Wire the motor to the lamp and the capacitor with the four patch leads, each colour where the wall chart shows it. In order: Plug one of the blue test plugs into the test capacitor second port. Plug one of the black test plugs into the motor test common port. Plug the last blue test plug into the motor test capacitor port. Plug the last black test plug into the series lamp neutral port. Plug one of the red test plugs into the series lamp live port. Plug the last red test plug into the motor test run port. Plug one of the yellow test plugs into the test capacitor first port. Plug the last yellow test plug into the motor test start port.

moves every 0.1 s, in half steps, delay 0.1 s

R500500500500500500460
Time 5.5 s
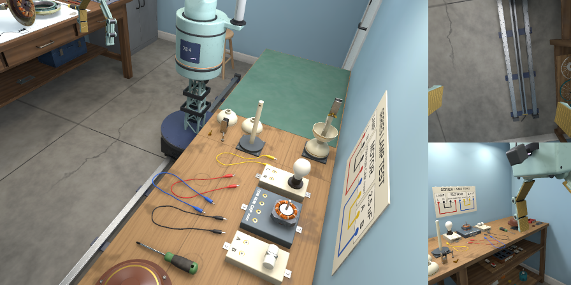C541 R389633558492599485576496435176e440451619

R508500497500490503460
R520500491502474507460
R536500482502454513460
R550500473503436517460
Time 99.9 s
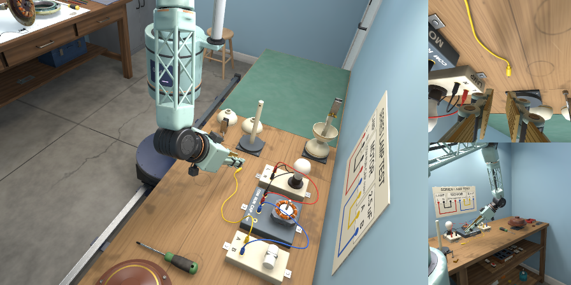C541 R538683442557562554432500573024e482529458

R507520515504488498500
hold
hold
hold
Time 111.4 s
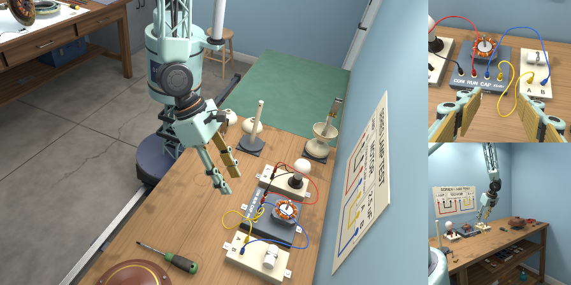C541 R526661402549584478459500409079e477489482

R478460512506500514540
R483474506506500511540
R489480503504500510540
R494490500503498506540
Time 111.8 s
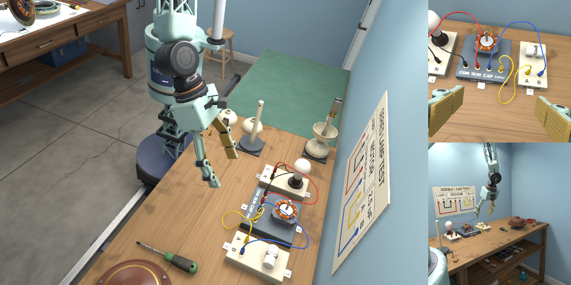C541 R522654403542589481458500409136e478483488

R499498501501498501540
hold
hold
hold
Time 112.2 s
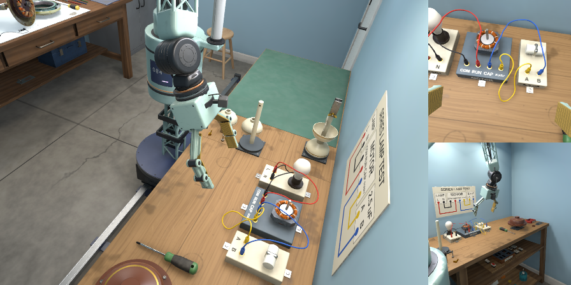C541 R521653403542589481459500409176e478483488

hold
R501500501
hold
R501500501
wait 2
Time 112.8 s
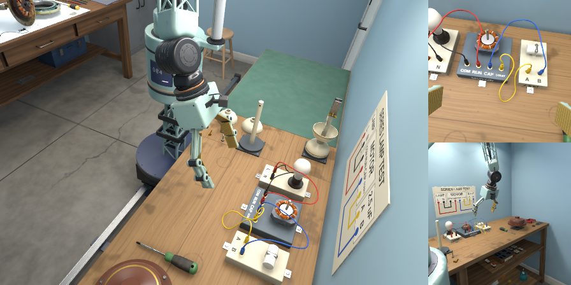C541 R522653404542589481459500409176e478482488

hold
hold
hold
hold
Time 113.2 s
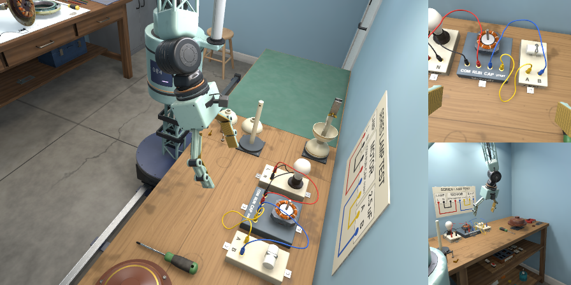C541 R522653404542589481459500409176e478482488

hold
hold
hold
hold
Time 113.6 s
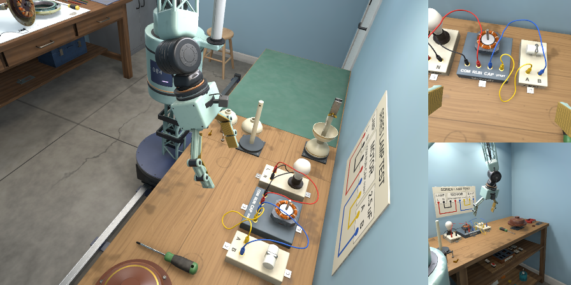C541 R522653404542589481459500409176e478482488

done
